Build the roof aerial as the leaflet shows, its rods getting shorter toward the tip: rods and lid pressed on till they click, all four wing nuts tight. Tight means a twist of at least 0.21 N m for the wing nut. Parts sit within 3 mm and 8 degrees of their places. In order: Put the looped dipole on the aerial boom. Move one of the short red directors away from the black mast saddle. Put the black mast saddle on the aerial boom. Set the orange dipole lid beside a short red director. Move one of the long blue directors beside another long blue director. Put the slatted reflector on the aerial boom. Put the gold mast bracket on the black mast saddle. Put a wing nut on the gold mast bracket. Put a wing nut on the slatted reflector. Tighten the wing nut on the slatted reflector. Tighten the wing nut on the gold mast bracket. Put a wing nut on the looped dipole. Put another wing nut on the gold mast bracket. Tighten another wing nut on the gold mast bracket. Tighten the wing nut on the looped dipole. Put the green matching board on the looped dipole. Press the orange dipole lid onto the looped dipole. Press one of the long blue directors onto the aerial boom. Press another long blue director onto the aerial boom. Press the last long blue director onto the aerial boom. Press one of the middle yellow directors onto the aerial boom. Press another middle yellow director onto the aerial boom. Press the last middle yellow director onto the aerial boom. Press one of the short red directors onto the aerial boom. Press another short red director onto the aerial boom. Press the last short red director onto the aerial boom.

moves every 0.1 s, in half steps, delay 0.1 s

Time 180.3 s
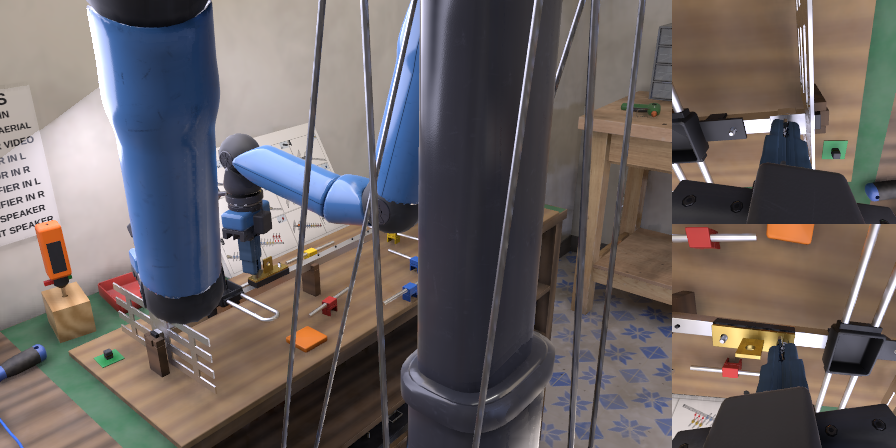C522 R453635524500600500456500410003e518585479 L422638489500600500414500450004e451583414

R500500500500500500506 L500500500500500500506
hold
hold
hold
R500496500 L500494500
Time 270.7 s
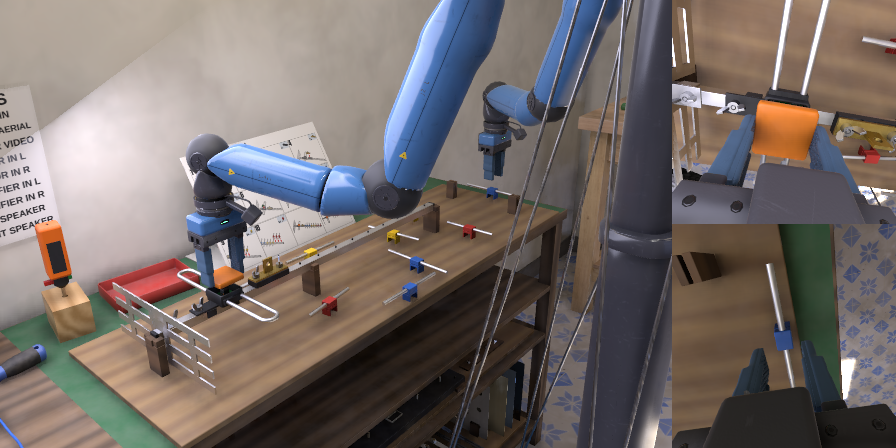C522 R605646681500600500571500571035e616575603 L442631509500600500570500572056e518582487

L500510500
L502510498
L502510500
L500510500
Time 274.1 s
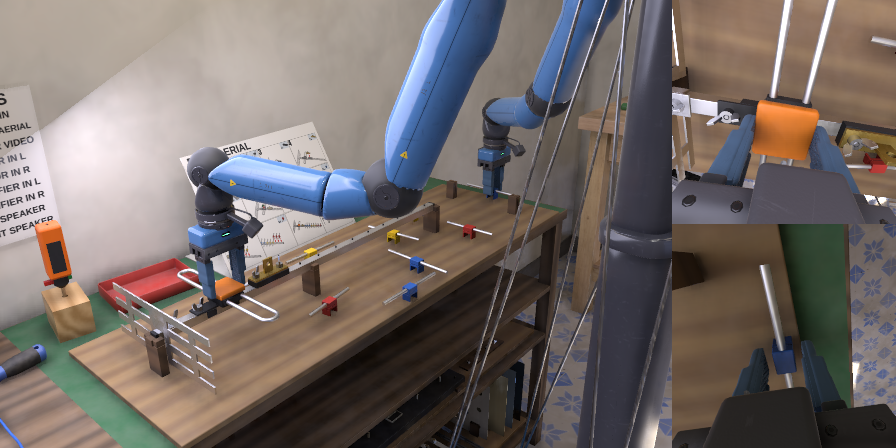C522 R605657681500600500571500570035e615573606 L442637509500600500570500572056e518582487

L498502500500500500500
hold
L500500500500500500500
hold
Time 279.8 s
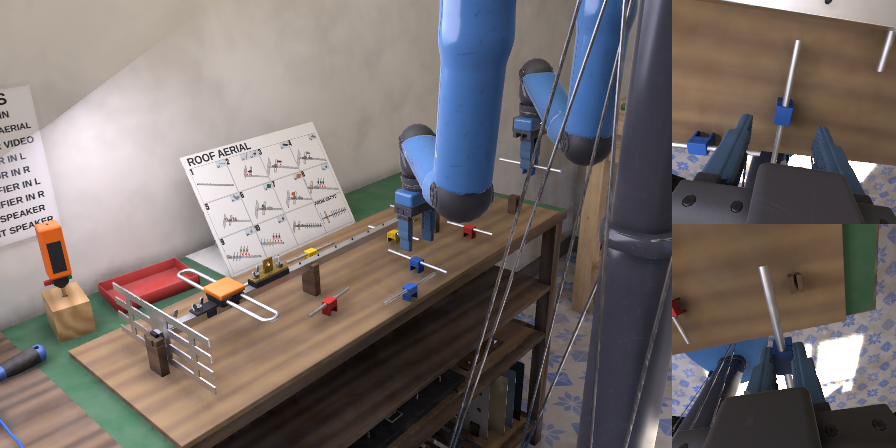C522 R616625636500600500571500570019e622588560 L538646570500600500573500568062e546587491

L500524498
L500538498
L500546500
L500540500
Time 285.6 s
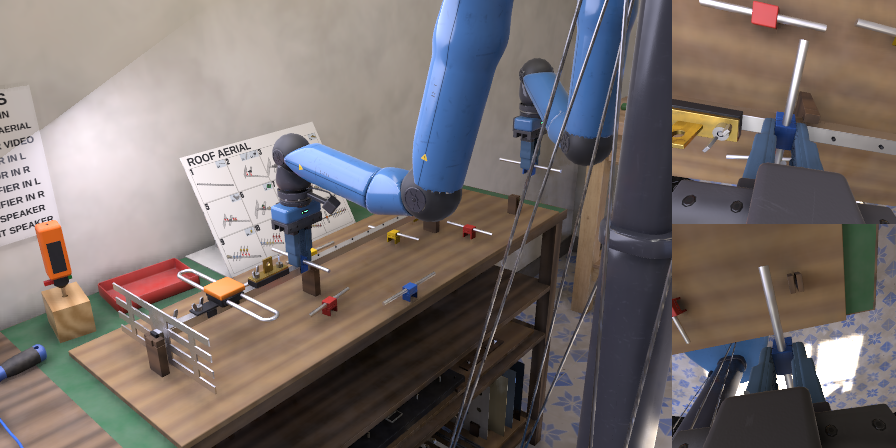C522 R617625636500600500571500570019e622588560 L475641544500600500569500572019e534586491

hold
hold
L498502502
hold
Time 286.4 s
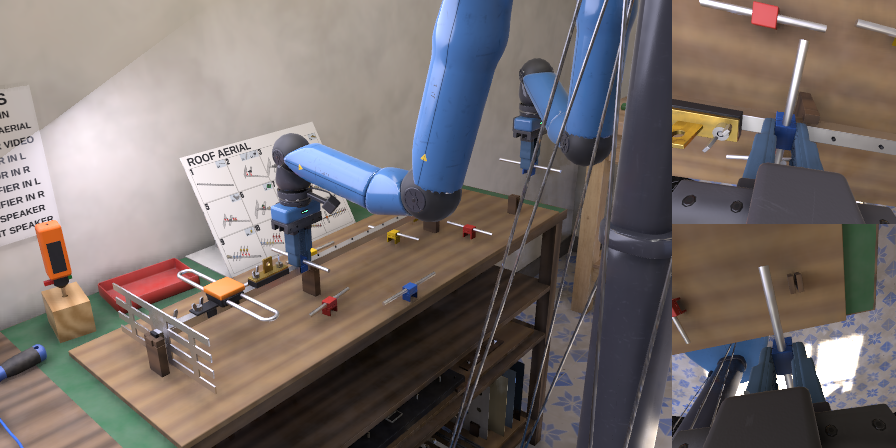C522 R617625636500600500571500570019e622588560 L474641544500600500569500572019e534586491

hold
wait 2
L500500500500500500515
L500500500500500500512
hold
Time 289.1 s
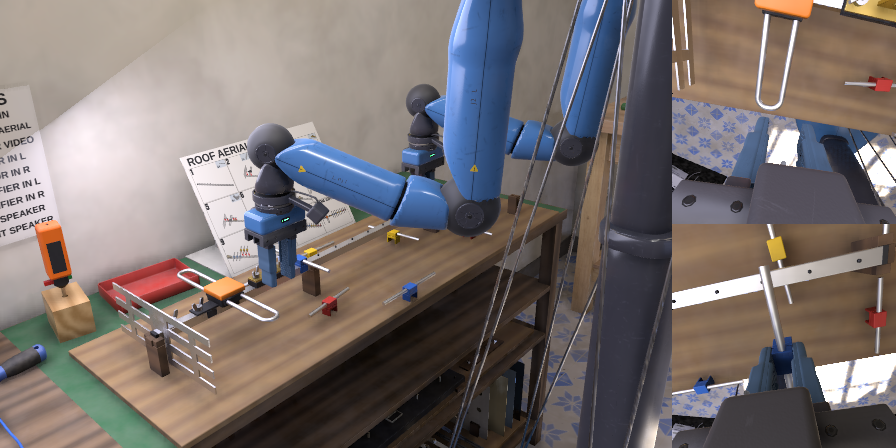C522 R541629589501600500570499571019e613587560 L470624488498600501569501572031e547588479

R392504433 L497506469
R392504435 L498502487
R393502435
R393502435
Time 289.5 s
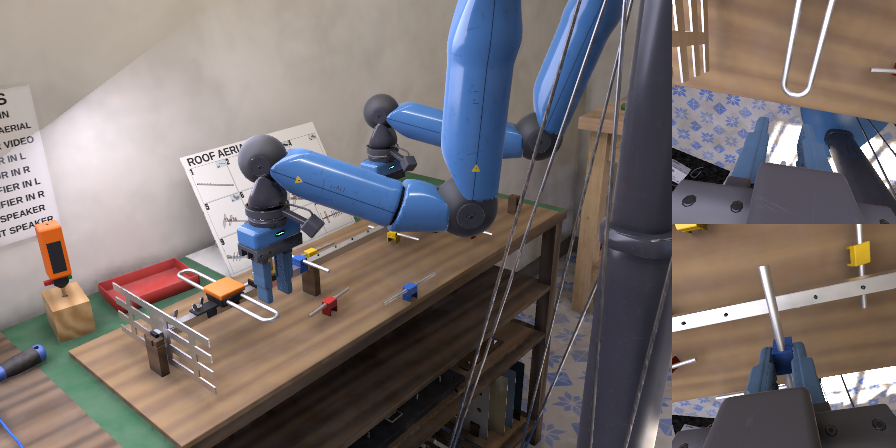C522 R517631574501600500570499571019e595583561 L469625480500600500569500572031e546588479

R395504435
R401508438498498502500
R415510449
R434512460
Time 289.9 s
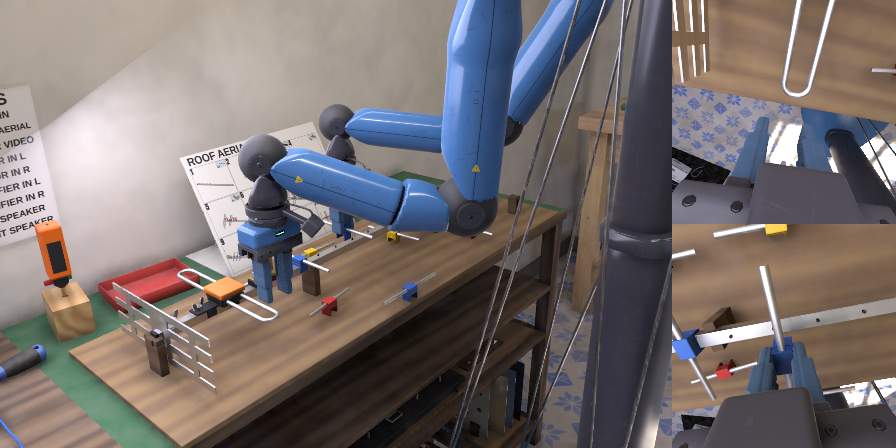C522 R495632560501600500570499572019e574574558 L469625480500600500569500572031e546588479

R454512474
R476512486
R491508494
hold
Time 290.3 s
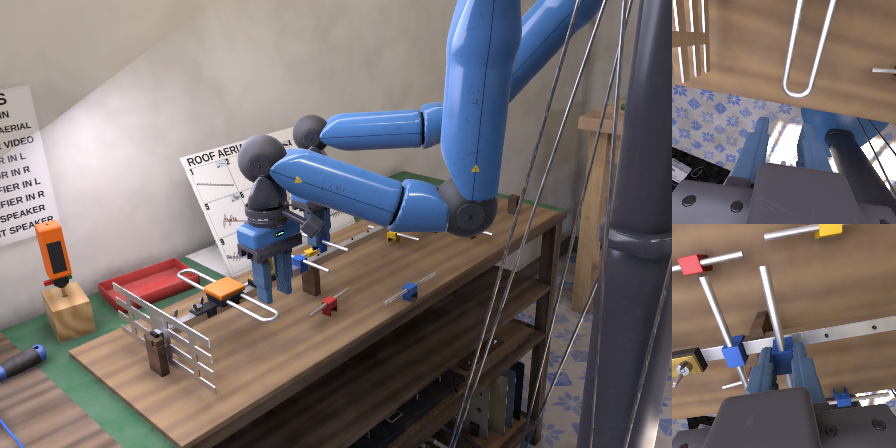C522 R484635554501600499570500572019e563566556 L469625480500600500569500572031e546588479

hold
hold
hold
R498500500
R498504500502500500500
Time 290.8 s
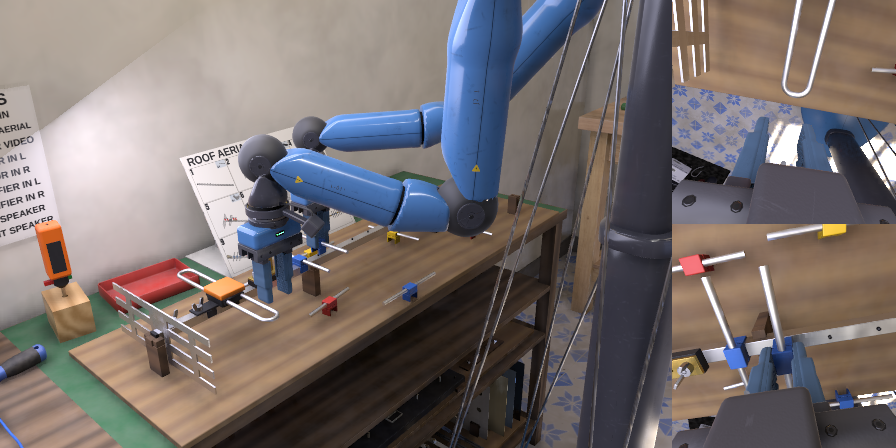C522 R484636554500600499569500572019e563566556 L469625480500600500569500572031e546588479

R500506500
R500508500
R500508500
R500508500
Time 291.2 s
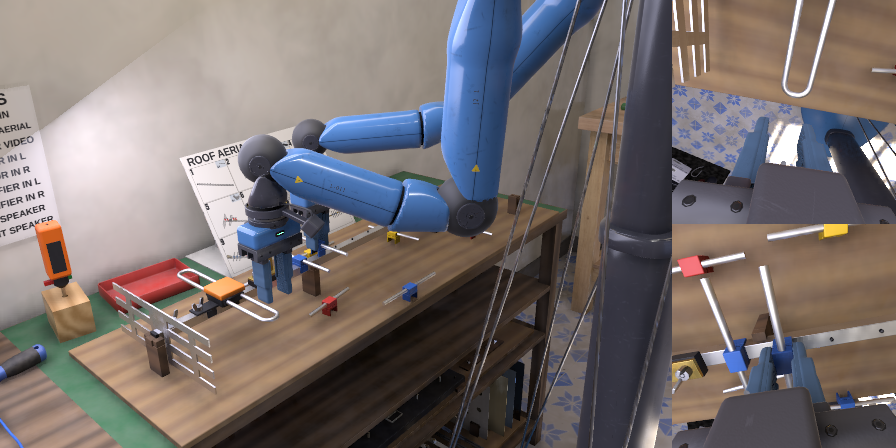C522 R484637554500600500569500572019e562566555 L469625480500600500569500572031e546588479

R500508500
R500508500
R500508500
R500510500
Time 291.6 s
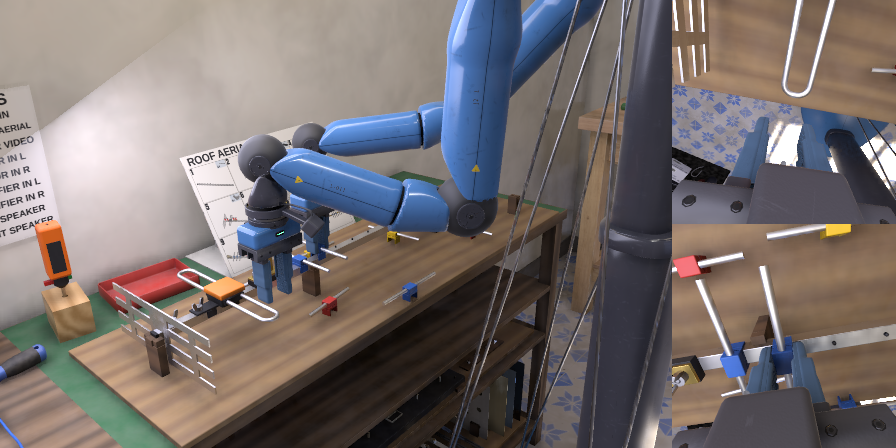C522 R483639554500600500569500572019e562565555 L469625480500600500569500572031e546588479

R500510500
R500510500
R502508500
R502510500
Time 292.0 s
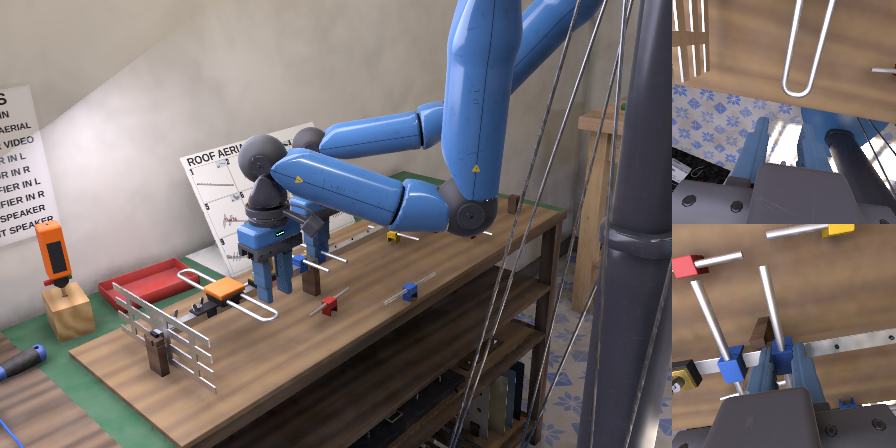C522 R483641553500600500569500572019e561564555 L469625480500600500569500572031e546588479

R500510500
hold
hold
R498500500
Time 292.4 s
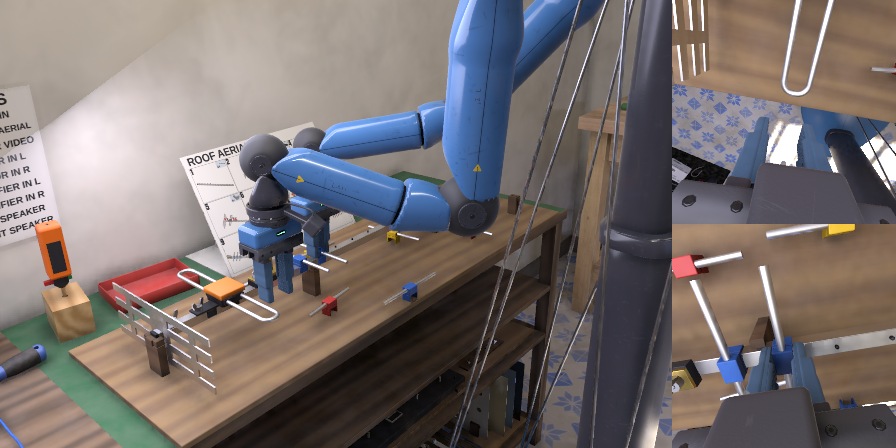C522 R483641553500600500569500572019e561564555 L469625480500600500569500572031e546588479

hold
hold
hold
R500500500
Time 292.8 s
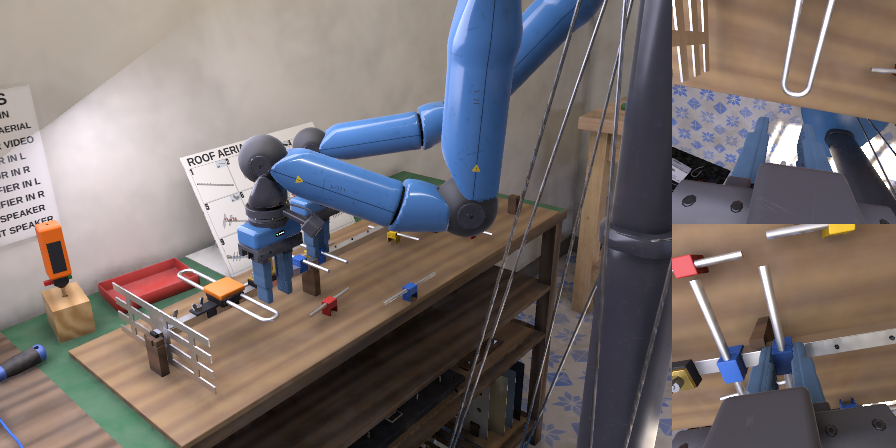C522 R483641553500600500569500572019e561565555 L469625480500600500569500572031e546588479

hold
hold
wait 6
R500500500500500500517 L500500500500500500505
hold
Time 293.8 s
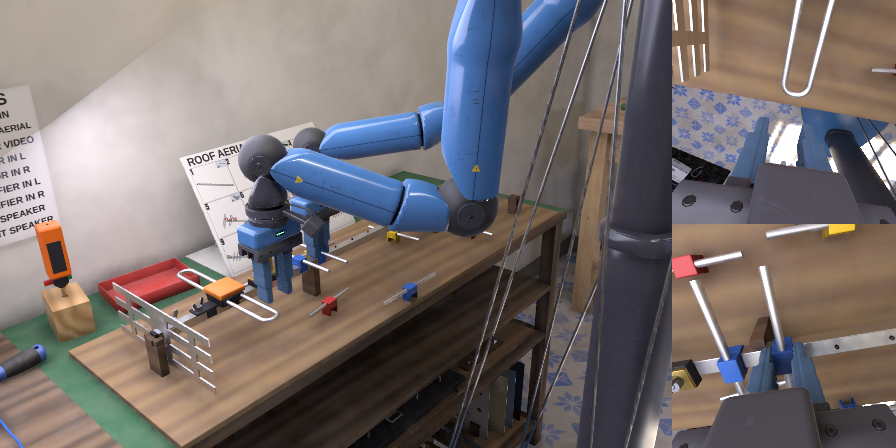C522 R483641553500600500569500572019e561565555 L469625480500600500569500572031e546588479

hold
hold
hold
hold
R502496500 L502496502502502502500
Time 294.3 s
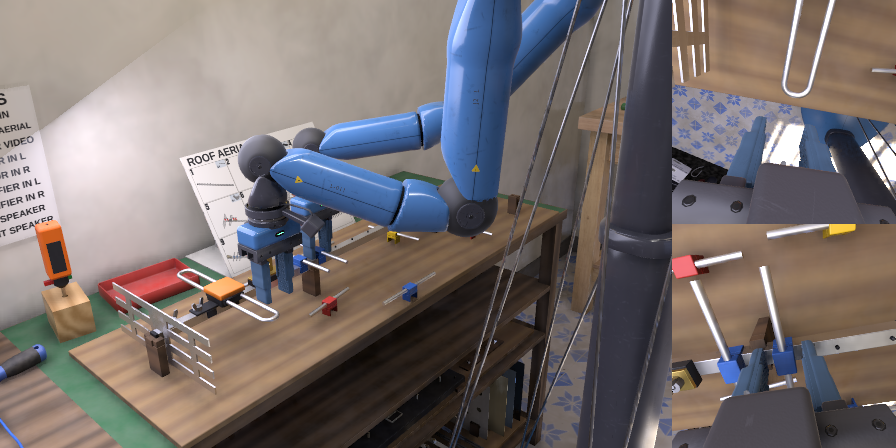C522 R483641553500600500569500572036e561565555 L469625480500600500569500572036e546588479

R502492500 L502490511501504504500
R502478500 L506484523501512506500
R500452500 L515478545499522506500
R500426500500500498500 L523476567501532506500
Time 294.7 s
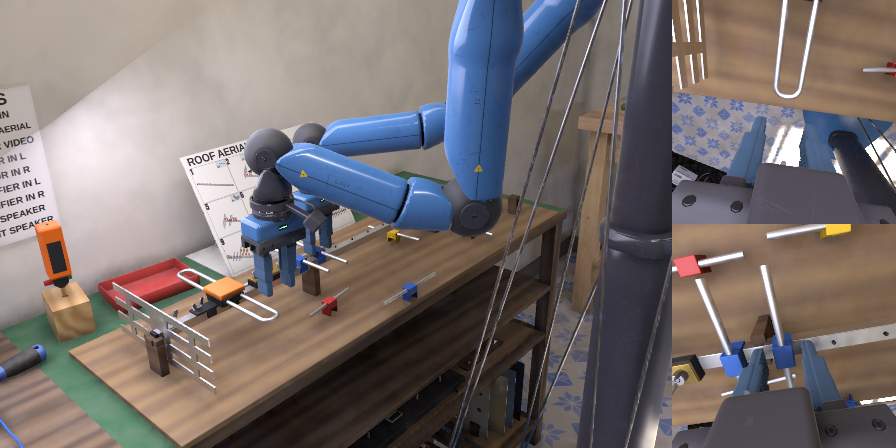C522 R484638553500600500569500572036e562566555 L470623484497600500574502567036e548588479

R500406500 L534476585501542508500
R505400507 L544476597503550509500
R511410518 L553478603503554509500
R523432532 L566478603503558507500
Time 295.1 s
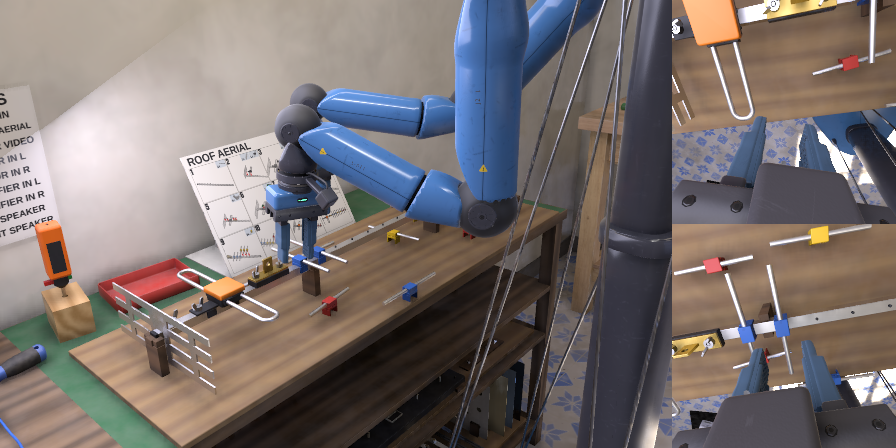C522 R484617555500600500569500572036e563566556 L478617503491600503592507539036e553587477

R534462550 L575478596503560505500
R545492571 L582480587505560505500
R556518587 L592480581505560507500
R563534596 L599478572505562507500
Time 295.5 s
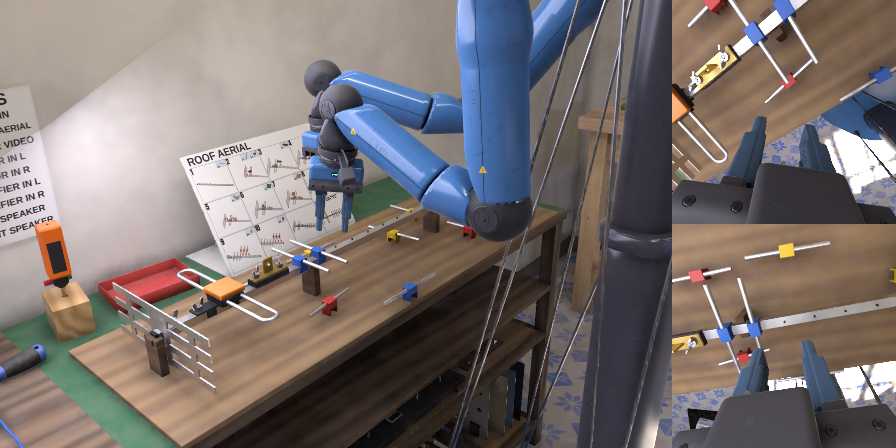C522 R492611567500600500569500572036e568570560 L495613523488599509599512495036e557587471

R564538598 L605478561505564505500
R565538596 L605482549504560501500
R563538596 L597494535500556498500
R562540598 L583512524496548497500
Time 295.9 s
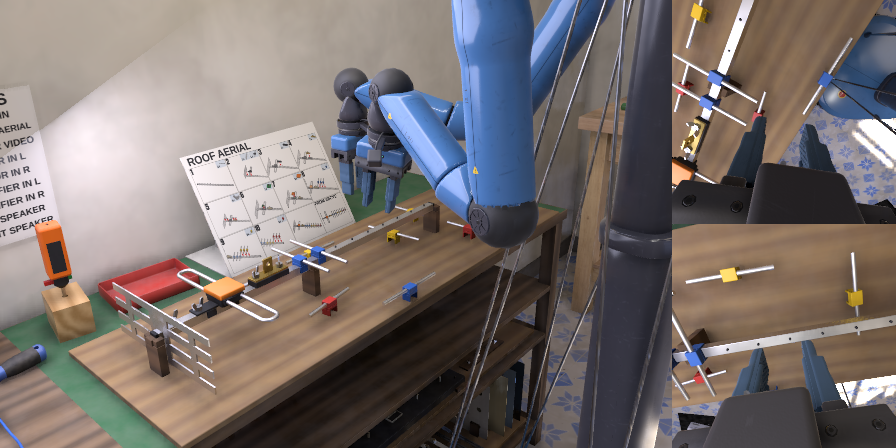C522 R507619589500600500569500572036e580577567 L518609536491598516586516452036e556586463

R562540598 L564536515490536496500
R563538596 L543558507487522494500
R562538598 L522578502487510494500
R564540598 L509590497489504494500
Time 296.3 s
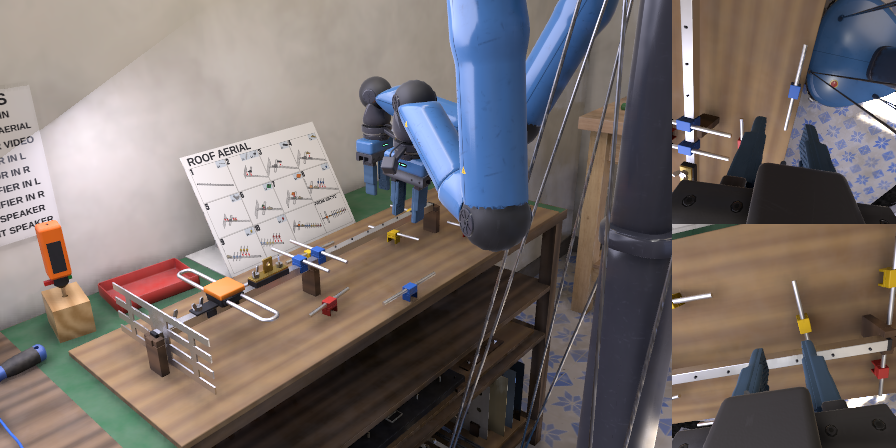C522 R520628611501600500569500572036e589580573 L530618539497599510573509432036e553586460

R565538596502498500500 L503592496489502496500
R561538594 L500586498489500496500
R558538589 L500574498492500497500
R550538578 L500556498
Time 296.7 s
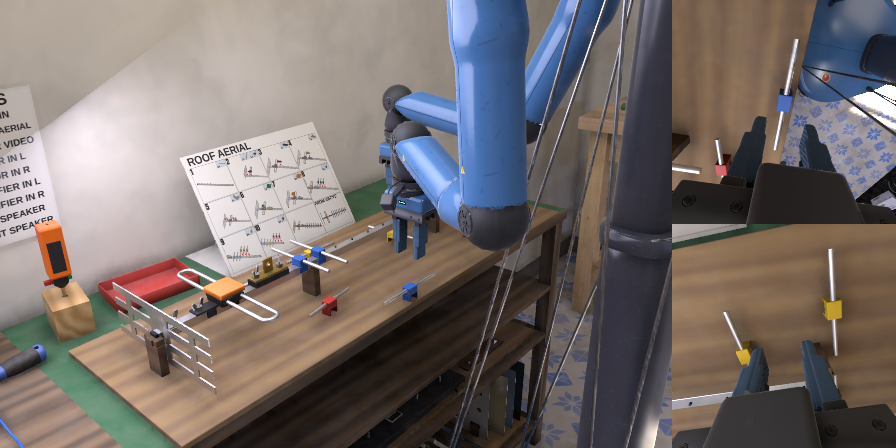C522 R535637632500600500569500573036e595581579 L531638538500600501572501431036e553586461

R538534561 L502538498
R525528541 L502522498500500500500
R514520523 L500508498
R507512509
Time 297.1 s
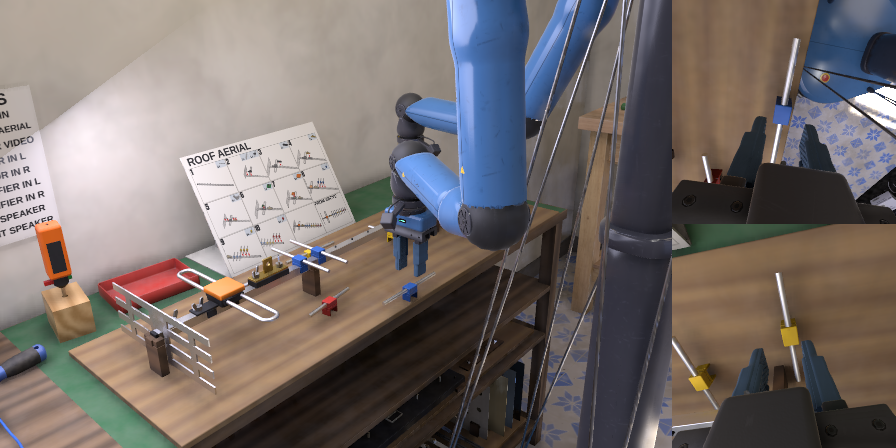C522 R542645644500600500569500573036e596579585 L531646538500600500572500431036e553586461

R502504502
hold
hold
L500510502
L500522502500498500500
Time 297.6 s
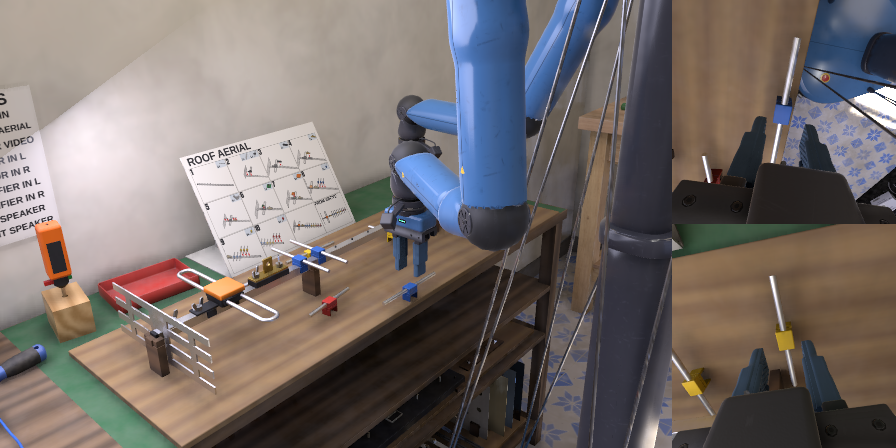C522 R543646644500600500569499573036e596579585 L531646538500600500572500431036e553586461

L500536502
L500546502
L500540502
L500526500
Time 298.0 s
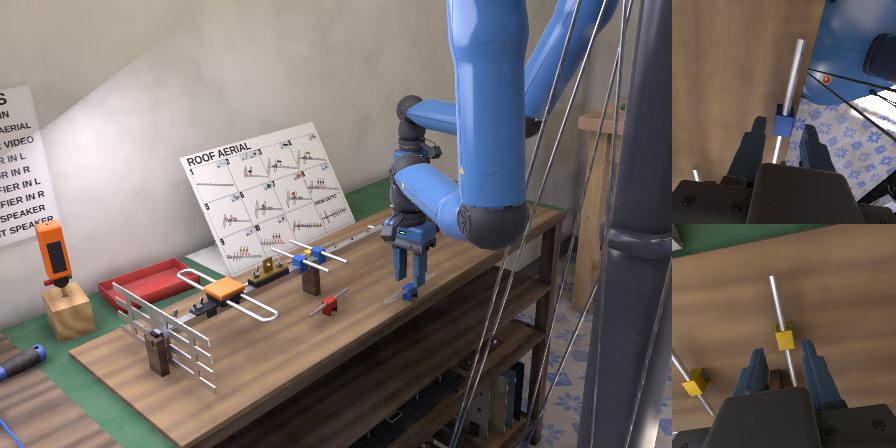C522 R543645644500600500569499573036e596579585 L531653538500600500573500431036e552586462

L500512500
hold
hold
hold
L500500498500498502464
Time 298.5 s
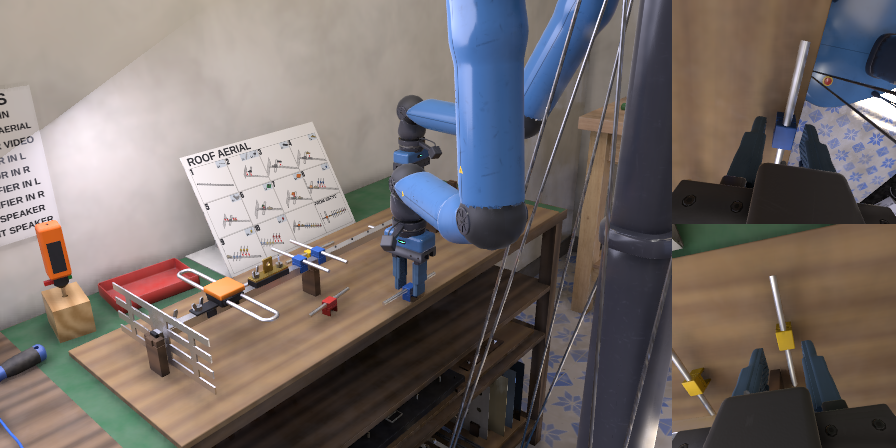C522 R543646644500600500569499573036e596579585 L531657539500600500573500431036e552586462

hold
L500500500500500500500
hold
hold
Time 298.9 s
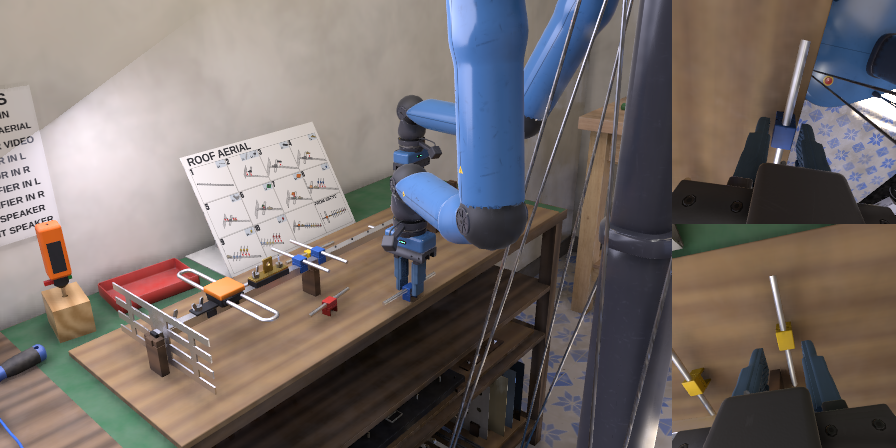C522 R543645644500600500569499573036e596579585 L531657538500600500573500432022e552586462

hold
L500494500
L498486500
L491476505500490500500
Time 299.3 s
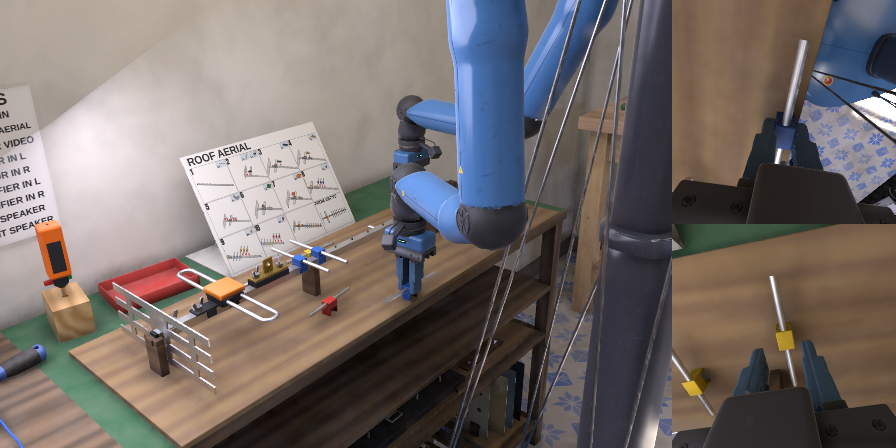C522 R543646644500600500569499573036e596579585 L530656538500600500573500432019e552586462

L482464513500476500500
L466454522500460500500
L450450532498440500500
L436448542498424500500
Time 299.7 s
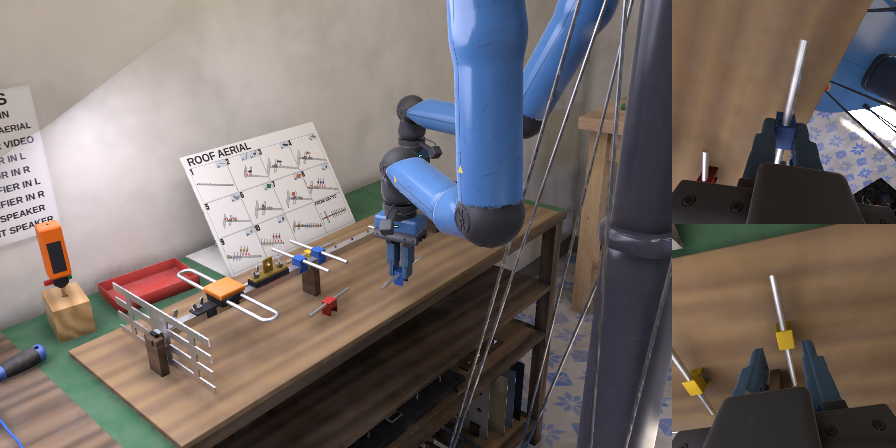C522 R543645644500600500569499573036e596579585 L525648542500600500587500451019e552587465

L426450550500412500500
L422454552500408500500
L420454551500406502500
L425460548500410502500
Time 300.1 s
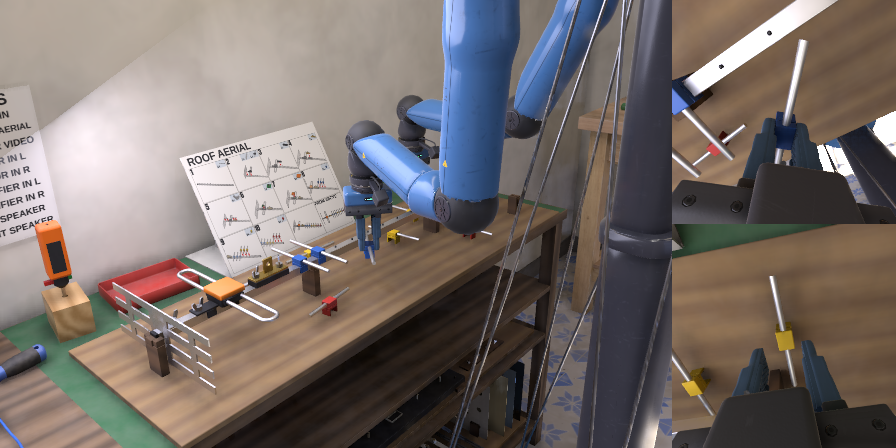C522 R543646645500600500569499573036e596579585 L508637553500600500599500516019e547588481

L434472543500420500500
L448488534500436500500
L463502524500456500500
L478512512500474502500
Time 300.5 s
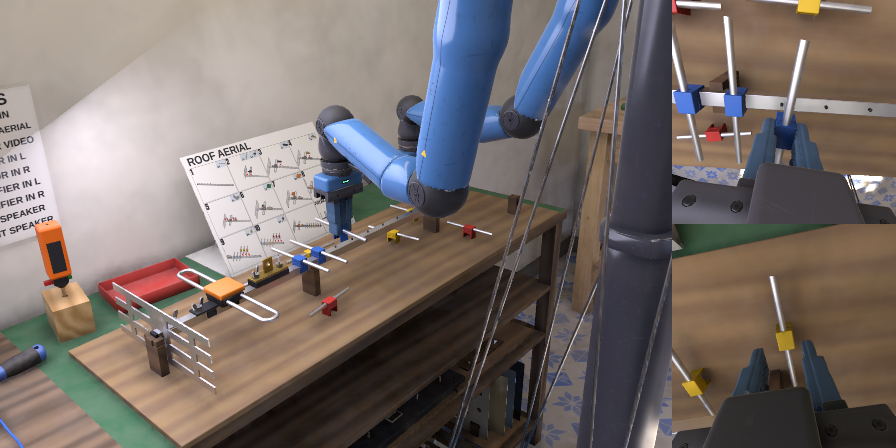C522 R543646645500600500569499573036e596579585 L495632562500600500575500566019e538586494

L491516505500488502500
L500514502
L502506500
hold
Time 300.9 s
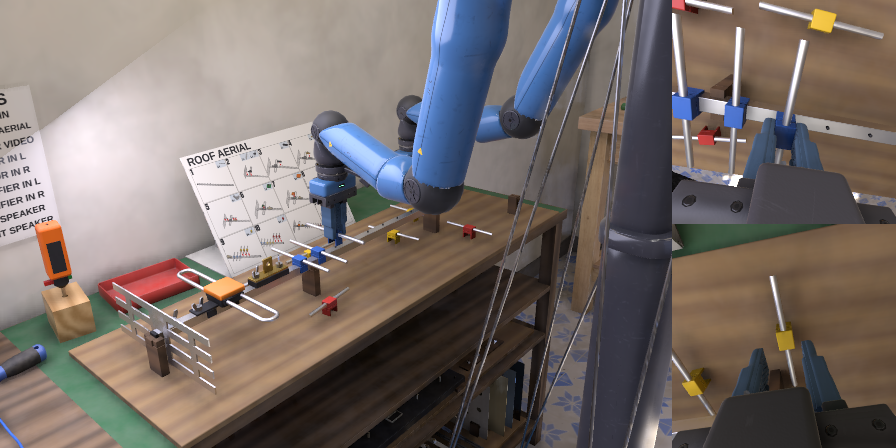C522 R543645644500600500569499573036e596579585 L493635563500600499569501572019e536585497

hold
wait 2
L500502498502500498500
L500506498
L500508498
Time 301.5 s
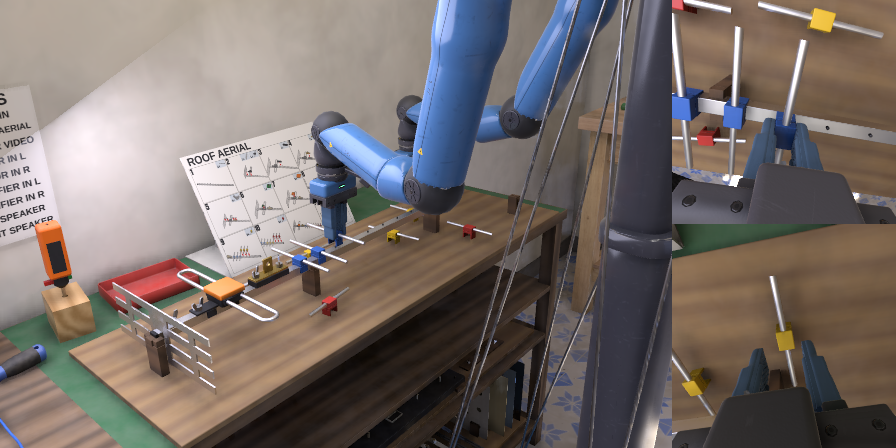C522 R543646645500600500569499573036e596579585 L493636563500600500569500572019e536585496

L500510498
L500510500
L500510500
L500510500
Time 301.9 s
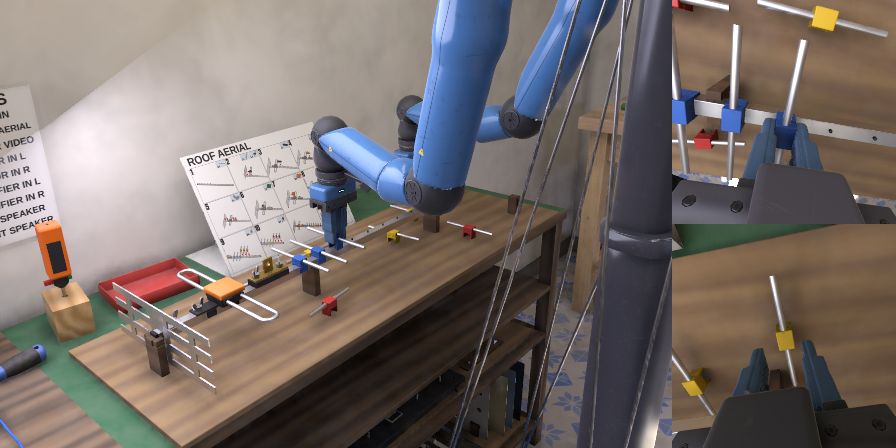C522 R543645644500600500569499573036e596579585 L493638563500600500569500572019e536585496

L500510500
L500508500
L500508500
L500510500
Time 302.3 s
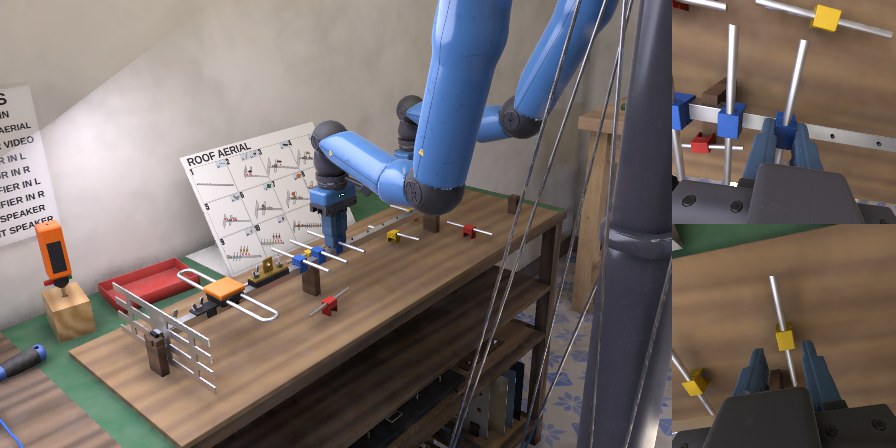C522 R543646644500600500569499573036e596579585 L493640563500600500569500572019e536585496

L500510500
L500510500
hold
hold
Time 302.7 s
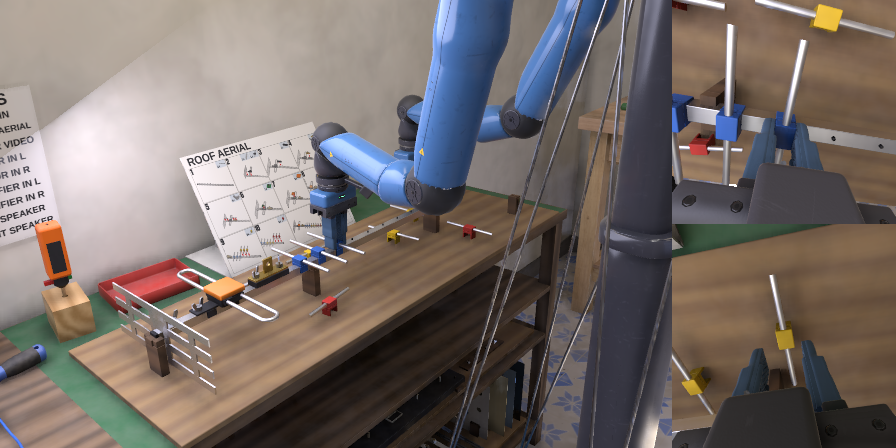C522 R543645644500600500569499573036e596579585 L493641563500600500569500572019e536585496

R500512502
R500524500
R502536500
R502546500
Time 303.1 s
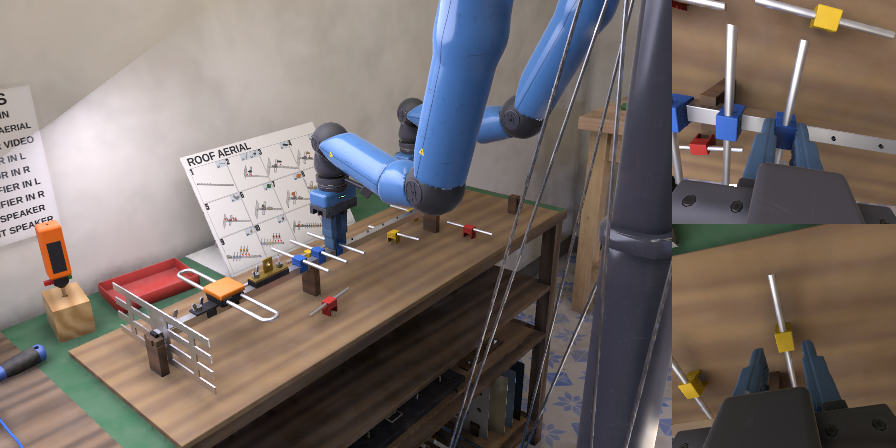C522 R543648644500600500569499573036e596579585 L493641563500600500569500572019e536585496

R500542502
R500528502
R500514500
hold
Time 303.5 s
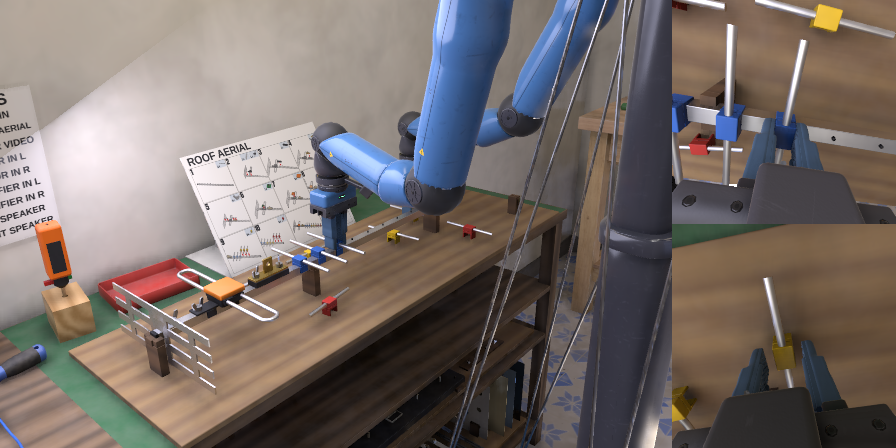C522 R544656644501600500569499573036e595578587 L493641563500600500569500572019e536585496

hold
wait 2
R498500502
R497502504
hold
